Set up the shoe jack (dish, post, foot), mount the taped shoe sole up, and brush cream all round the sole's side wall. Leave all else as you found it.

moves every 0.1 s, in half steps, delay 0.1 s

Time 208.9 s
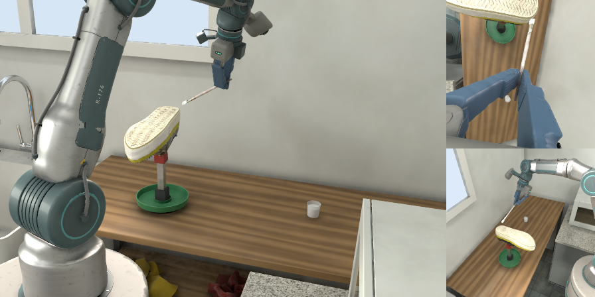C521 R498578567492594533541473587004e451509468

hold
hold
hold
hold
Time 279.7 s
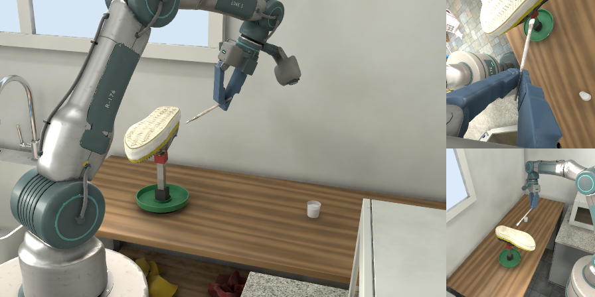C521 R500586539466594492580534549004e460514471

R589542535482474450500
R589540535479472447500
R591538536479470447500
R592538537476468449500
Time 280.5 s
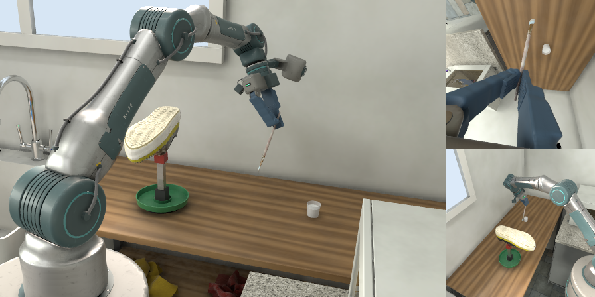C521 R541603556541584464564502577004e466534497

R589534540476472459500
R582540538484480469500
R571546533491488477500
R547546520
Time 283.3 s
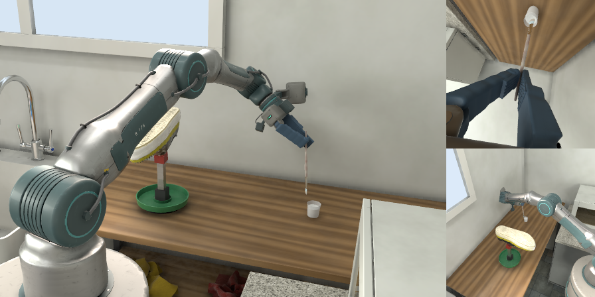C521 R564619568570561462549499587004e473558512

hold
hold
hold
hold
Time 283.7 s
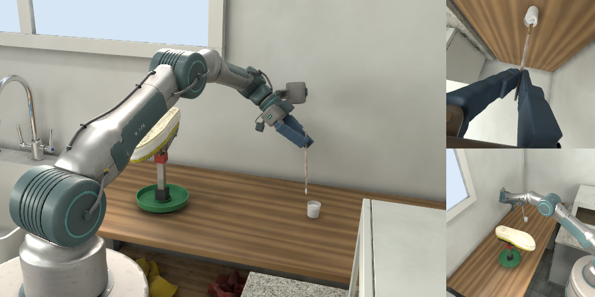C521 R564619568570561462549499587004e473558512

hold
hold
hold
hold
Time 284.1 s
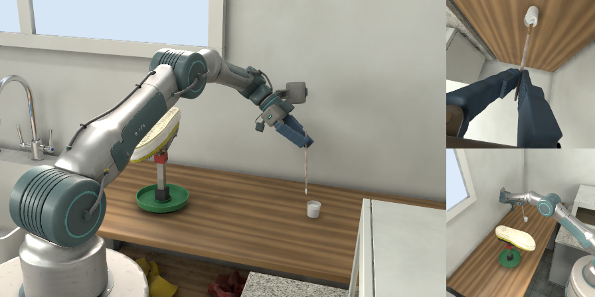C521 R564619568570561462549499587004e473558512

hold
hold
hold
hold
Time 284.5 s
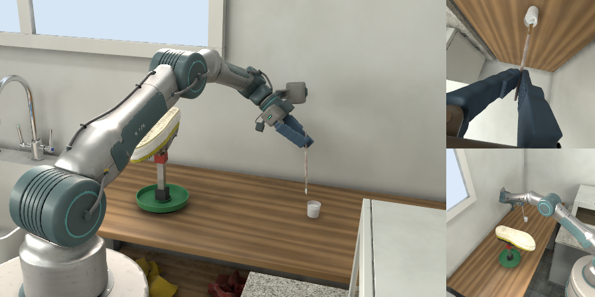C521 R564619568570561462549499587004e473558512

hold
hold
hold
hold
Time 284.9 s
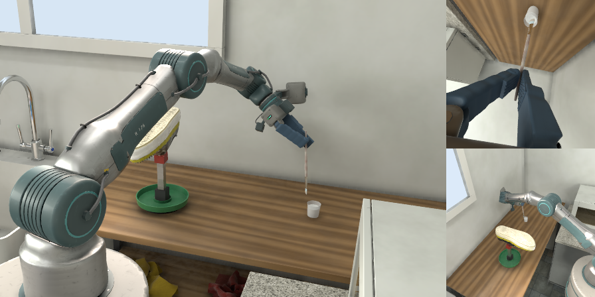C521 R564619568570561462549499587004e473558512

hold
hold
hold
hold
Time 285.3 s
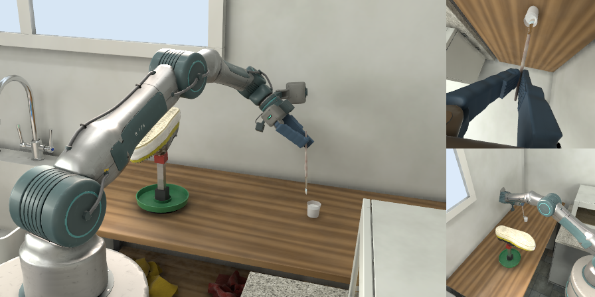C521 R564619568570561462549499587004e473558512

hold
hold
hold
hold
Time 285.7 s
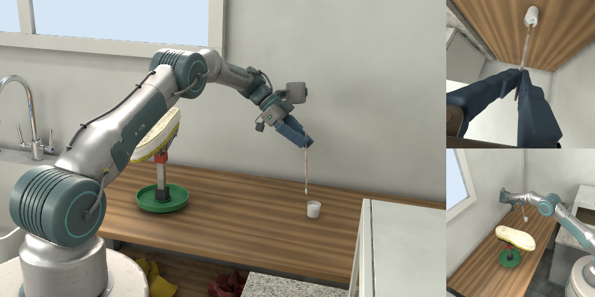C521 R564619568570561462549499587004e473558512

hold
hold
hold
hold
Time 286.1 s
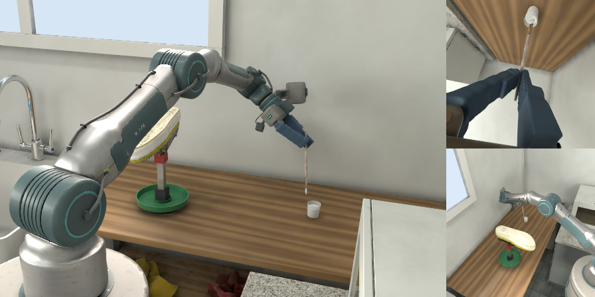C521 R564619568570561462549499587004e473558512

hold
hold
hold
hold
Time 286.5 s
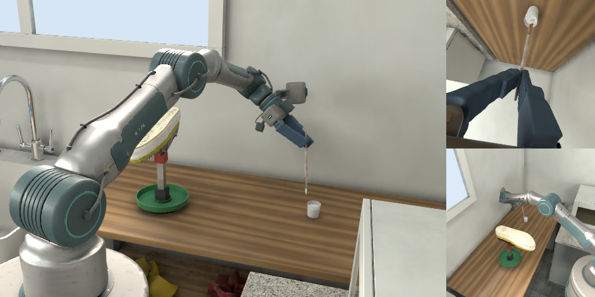C521 R564619568570561462549499587004e473558512

hold
hold
hold
hold
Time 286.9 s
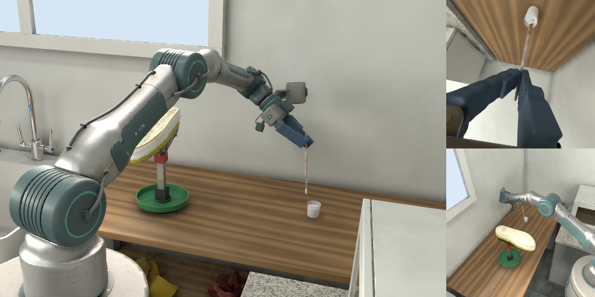C521 R564619568570561462549499587004e473558512

hold
hold
hold
hold
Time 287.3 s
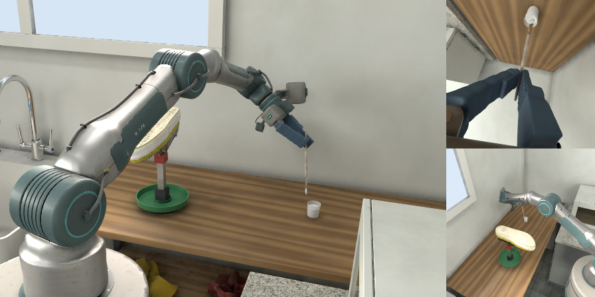C521 R564619568570561462549499587004e473558512

hold
hold
hold
hold
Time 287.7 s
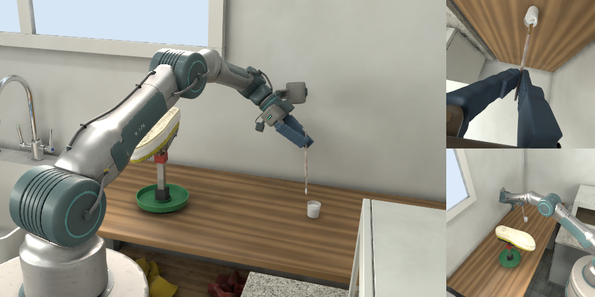C521 R564619568570561462549499587004e473558512

hold
hold
hold
hold
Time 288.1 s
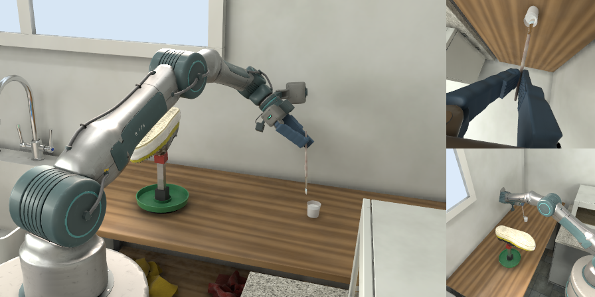C521 R564619568570561462549499587004e473558512

hold
hold
hold
hold
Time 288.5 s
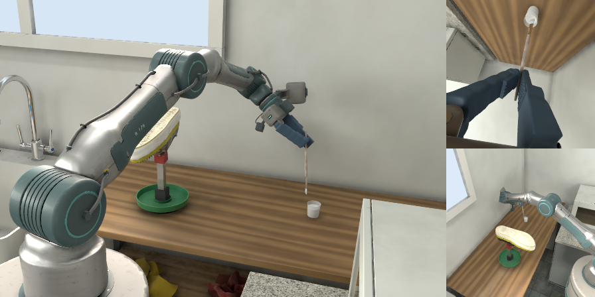C521 R564619568570561462549499587004e473558512

hold
hold
hold
hold
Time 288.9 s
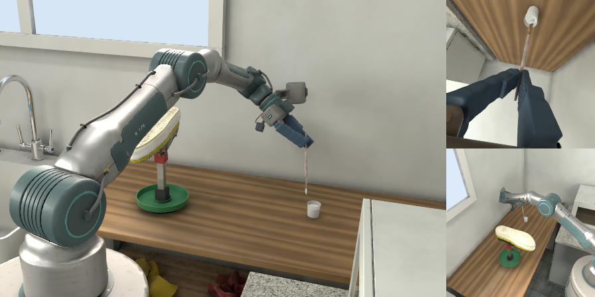C521 R564619568570561462549499587004e473558512

hold
hold
hold
hold
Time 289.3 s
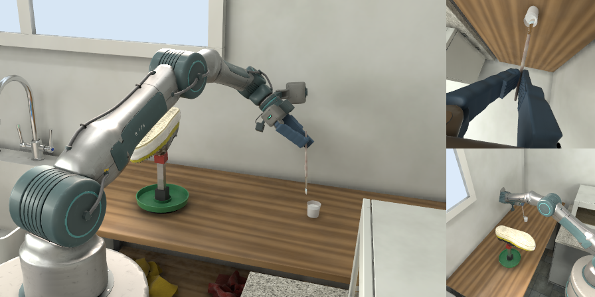C521 R564619568570561462549499587004e473558512

hold
hold
hold
hold
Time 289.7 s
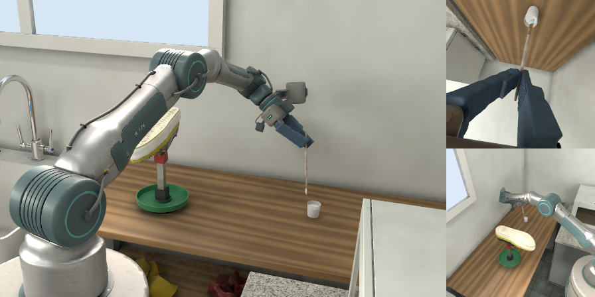C521 R564619568570561462549499587004e473558512

hold
hold
hold
hold
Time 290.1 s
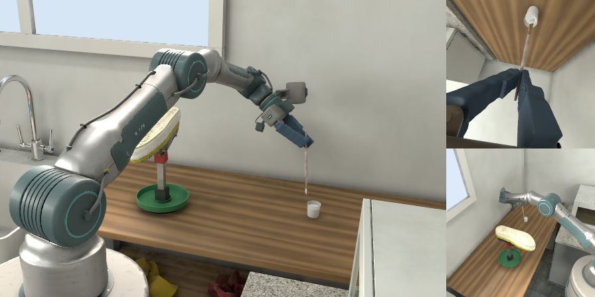C521 R564619568570561462549499587004e473558512

hold
hold
hold
hold
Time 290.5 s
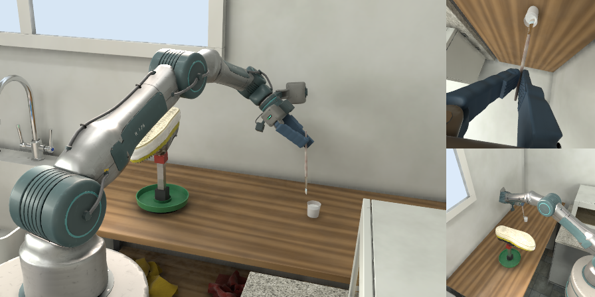C521 R564619568570561462549499587004e473558512

hold
hold
hold
hold
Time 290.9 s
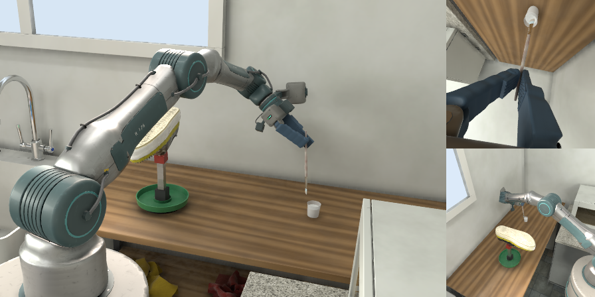C521 R564619568570561462549499587004e473558512

hold
hold
hold
hold
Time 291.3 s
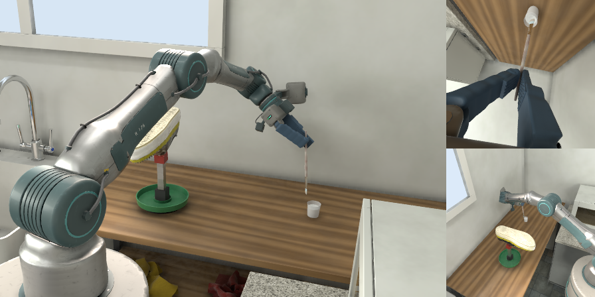C521 R564619568570561462549499587004e473558512

hold
hold
hold
hold
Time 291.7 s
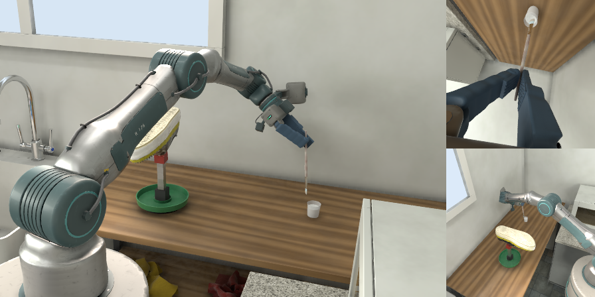C521 R564619568570561462549499587004e473558512

hold
hold
hold
hold
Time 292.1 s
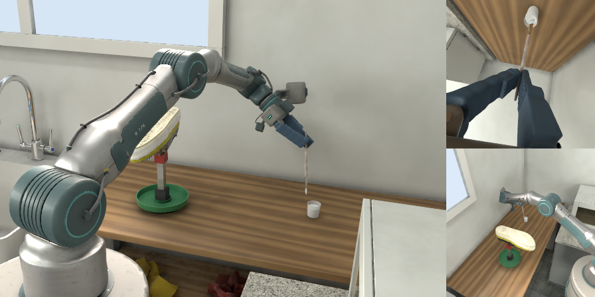C521 R564619568570561462549499587004e473558512

hold
hold
hold
hold
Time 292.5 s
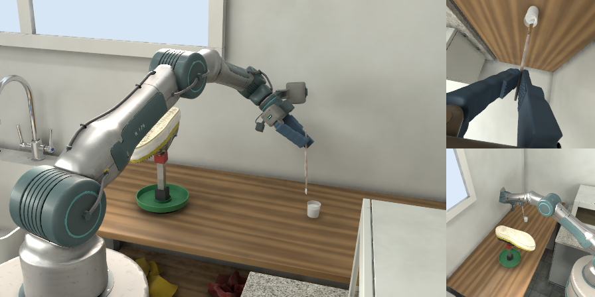C521 R564619568570561462549499587004e473558512

hold
hold
hold
hold
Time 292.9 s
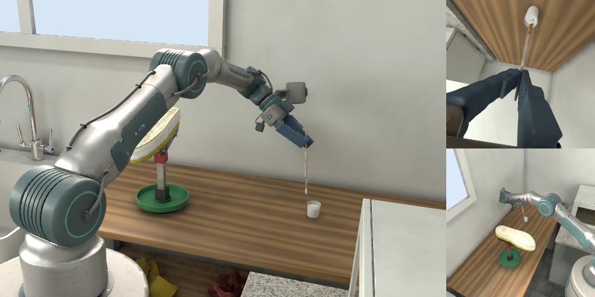C521 R564619568570561462549499587004e473558512

hold
hold
hold
hold
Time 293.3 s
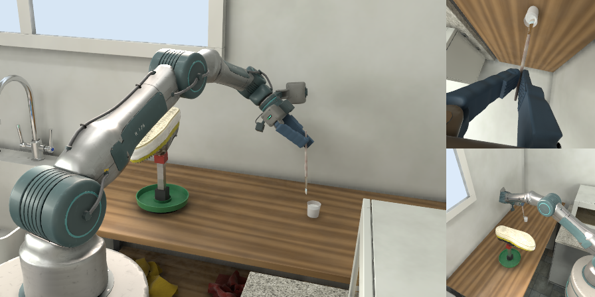C521 R564619568570561462549499587004e473558512

hold
hold
hold
hold
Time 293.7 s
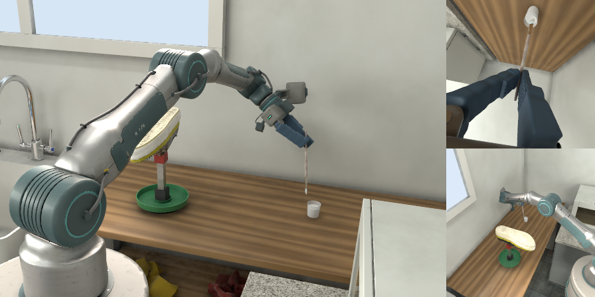C521 R564619568570561462549499587004e473558512

hold
hold
hold
hold
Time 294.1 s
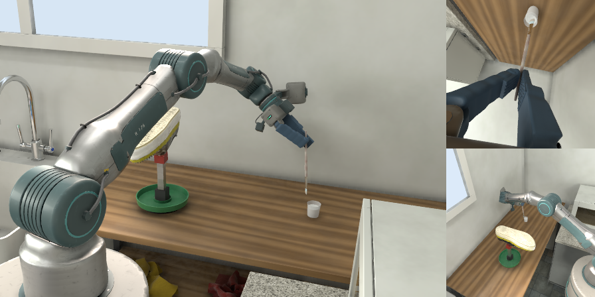C521 R564619568570561462549499587004e473558512

hold
hold
hold
hold
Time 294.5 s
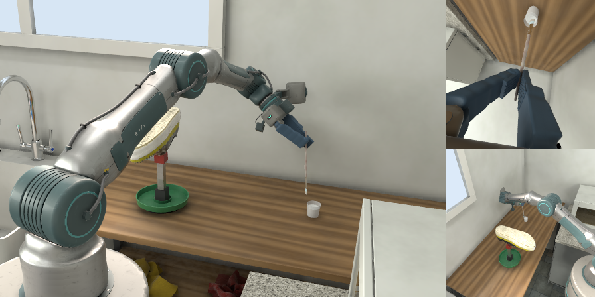C521 R564619568570561462549499587004e473558512

hold
hold
hold
hold
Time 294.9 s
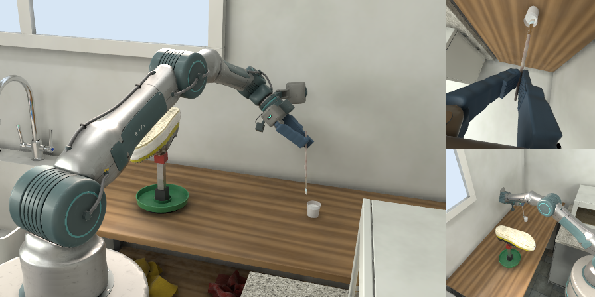C521 R564619568570561462549499587004e473558512

hold
hold
hold
hold
